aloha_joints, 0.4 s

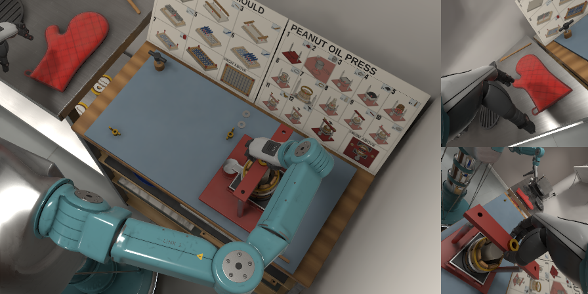R joints 32 86 -34 83 125 -77 -93, 379 -486 242, 13 0 -99, 17 99 2, 30, tips 14 24 124, 23 68 125, 6 69 125. L joints 12 39 -10 131 28 -92 31, 415 281 192, 0 0 -100, -100 0 0, 96, tips 15 12 123, 21 -106 124, 4 -106 125. Torso joints 432. Base. Camera -57 -578 1387, 34 16 -92, 42 -91 -1
[0.208, 0.683, -0.168, 2.283, 0.491, -1.599, 0.536, 1.00, 0.015, 0.012, 0.123, 0.021, -0.106, 0.124, 0.004, -0.106, 0.125, 0.557, 1.500, -0.588, 1.454, 2.188, -1.346, -1.627, 0.31, 0.014, 0.024, 0.124, 0.023, 0.068, 0.125, 0.006, 0.069, 0.125, 0.432, 0.000, 0.000, 0.000]

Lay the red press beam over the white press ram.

[0.204, 0.684, -0.165, 2.284, 0.492, -1.597, 0.536, 1.00, 0.015, 0.012, 0.123, 0.021, -0.106, 0.124, 0.004, -0.106, 0.125, 0.545, 1.509, -0.592, 1.464, 2.198, -1.329, -1.632, 0.16, 0.016, 0.054, 0.113, 0.022, 0.053, 0.121, 0.005, 0.055, 0.120, 0.432, 0.000, 0.000, 0.000]
